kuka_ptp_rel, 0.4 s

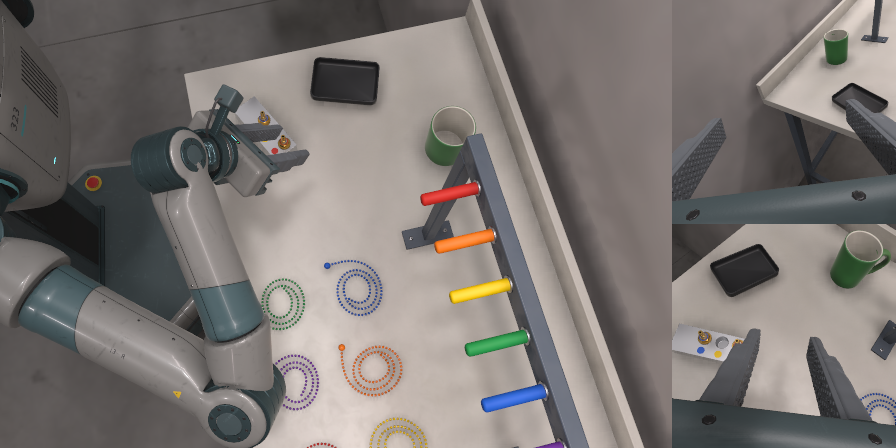R joints 76 38 -44 139 -104 102 51, 516 -109 192, 51 38 -77, 61 -79 2, 50. L joints 60 91 -36 116 -63 50 -23, 565 403 284, 67 -59 -45, -69 -72 -9, 128. Torso joints 597. Camera 545 -511 1051, 4 29 -95, 99 -12 0

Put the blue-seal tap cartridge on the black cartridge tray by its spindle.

R: PTP_REL {A1 9.94, A2 -8.64, A3 -18.59, A4 2.00, A5 -3.52, A6 -5.04, A7 18.98}
L: PTP_REL {A1 0.14, A2 -0.20, A3 0.19, A4 -0.02, A5 -0.23, A6 0.30, A7 0.32}
SET_torso({t1 -1.1})
